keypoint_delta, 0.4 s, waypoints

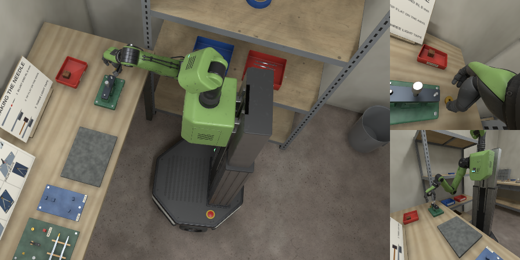R -239 1675 926, 1 100 1, -75 0 66, 46, tips 14 16 124, 24 78 126, 6 78 126, -10 40 66. Base. Camera 1774, 6 93 36, 100 -7 0

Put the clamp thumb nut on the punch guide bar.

R510547531493500495502499504t500500500i500500500m500500500r500500500 B500500500
